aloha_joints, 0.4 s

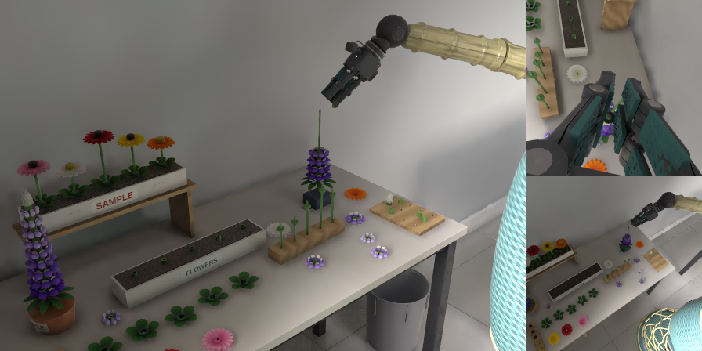R joints 101 36 100 101 106 60 -6, 767 67 347, 22 67 -71, 95 -31 0, 12. Torso joints 494. Camera -431 1015 863, 77 -46 -45, -52 -85 -2
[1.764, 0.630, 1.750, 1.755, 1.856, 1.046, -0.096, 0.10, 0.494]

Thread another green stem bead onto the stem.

[1.755, 0.563, 1.752, 1.662, 1.880, 1.057, -0.167, 0.08, 0.494]
